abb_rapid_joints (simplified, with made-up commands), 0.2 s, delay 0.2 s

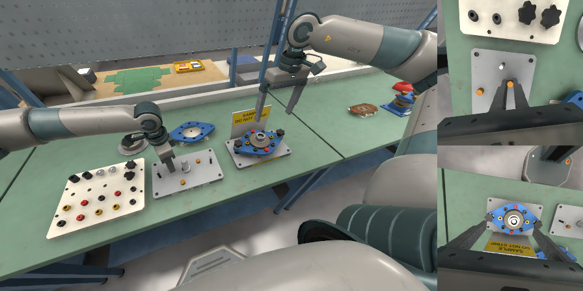R joints 115 65 -99 116 -75 97 -129, 500 -378 195, 1 0 -100, 0 100 0, 128. L joints 92 24 -99 113 88 -81 14, 517 49 15, 0 -1 -100, 97 25 0, 16. Torso joints 675. Base. Camera 130 -28 529, 63 -22 -74, -33 -95 0
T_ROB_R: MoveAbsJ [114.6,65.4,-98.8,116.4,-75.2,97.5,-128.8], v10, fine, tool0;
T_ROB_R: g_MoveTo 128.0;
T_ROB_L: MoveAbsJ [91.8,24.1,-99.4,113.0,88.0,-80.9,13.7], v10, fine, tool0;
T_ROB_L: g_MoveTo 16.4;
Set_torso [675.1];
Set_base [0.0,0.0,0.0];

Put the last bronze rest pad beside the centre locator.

T_ROB_L: MoveAbsJ [92.1,24.2,-99.2,113.1,88.4,-81.2,13.6], v10, fine, tool0;
T_ROB_L: g_MoveTo 28.4;
Set_base [0.0,-0.1,0.0];
